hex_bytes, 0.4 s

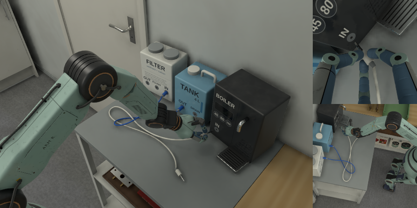R 148 873 752, 71 67 22, -44 67 -59, 10, tips 0 -11 145, 13 6 145, -13 6 145. Camera 943, -3 68 73, 100 4 0

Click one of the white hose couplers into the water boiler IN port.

7F67E880C81C7C7795FFB80080080080080080080D8007F3
